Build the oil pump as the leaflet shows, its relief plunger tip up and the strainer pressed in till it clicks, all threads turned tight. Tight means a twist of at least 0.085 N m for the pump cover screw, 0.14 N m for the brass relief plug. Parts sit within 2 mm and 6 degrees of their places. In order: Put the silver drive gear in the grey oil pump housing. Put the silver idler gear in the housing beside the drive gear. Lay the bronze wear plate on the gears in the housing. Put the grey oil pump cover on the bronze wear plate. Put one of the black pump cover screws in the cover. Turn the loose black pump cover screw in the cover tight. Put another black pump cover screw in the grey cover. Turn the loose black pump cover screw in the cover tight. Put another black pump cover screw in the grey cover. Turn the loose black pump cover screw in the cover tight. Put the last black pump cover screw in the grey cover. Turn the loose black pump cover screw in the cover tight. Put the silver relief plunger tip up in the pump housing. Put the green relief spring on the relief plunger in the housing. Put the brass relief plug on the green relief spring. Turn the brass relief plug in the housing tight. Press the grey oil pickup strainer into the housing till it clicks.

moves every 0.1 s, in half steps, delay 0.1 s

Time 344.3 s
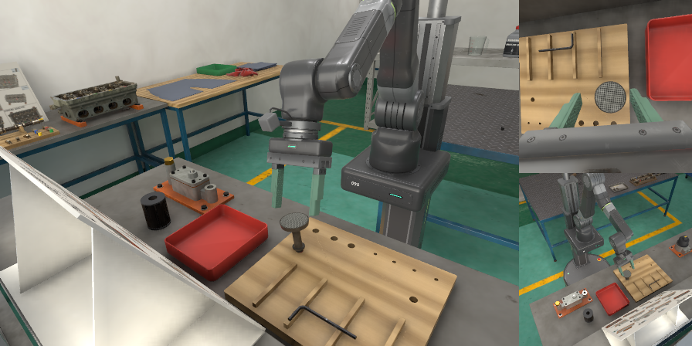C528 R508591378486591460422514561072e572486454

hold
R500512502498498502500
R498526502498498504500
R498530502
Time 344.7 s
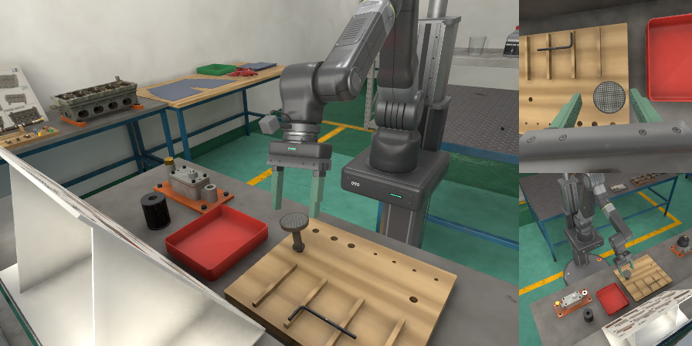C528 R507594378485590460422514561072e571487453

R500524502
R502518502
R502514502
R502510502
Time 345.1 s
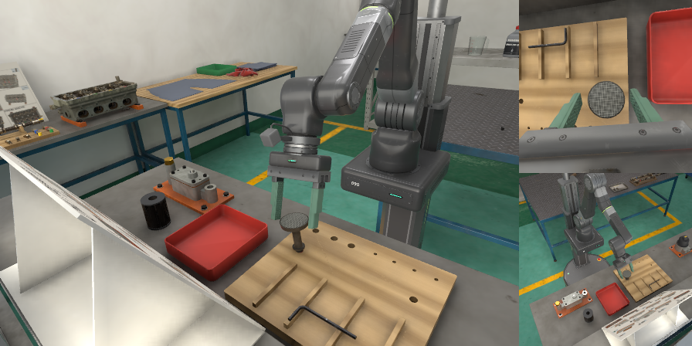C528 R507599378484590460422514561072e569488451

R500506502
hold
hold
R502498502500500500475
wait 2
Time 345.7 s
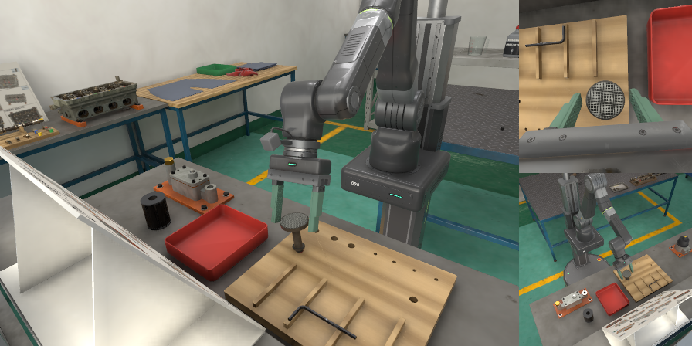C528 R507600378484590460422514561072e569488450

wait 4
R500498502500500500490
hold
hold
R502482502
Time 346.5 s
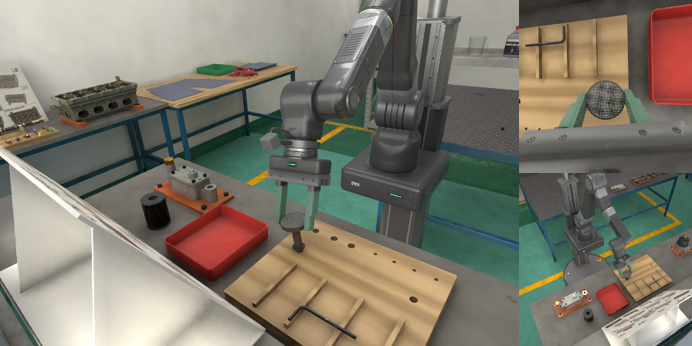C528 R507600378485590460422514561054e569488450

R500464504
R495448510502502502500
R482442523506506504500
R456446553514514503500
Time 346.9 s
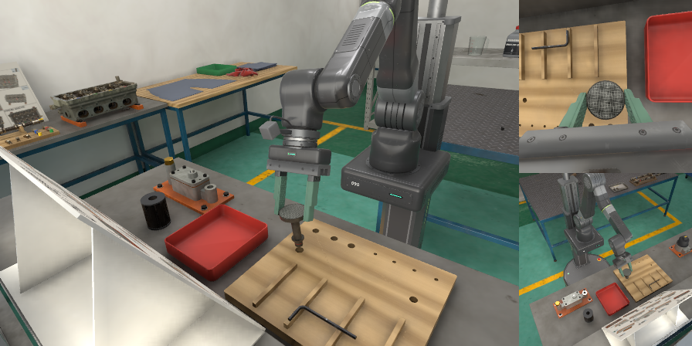C528 R506592379483591461422512562054e572485455

R432460581520520504500
R419472594520524502500
R417482597514526501500
R417490597508526501500
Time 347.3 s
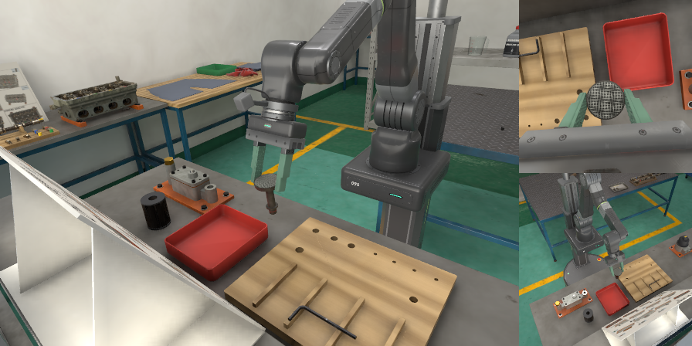C528 R494584394478594475431503572054e570485459

R417492597502526502500
R417494597498526504500
R419496594494526506500
R426500582495524510500
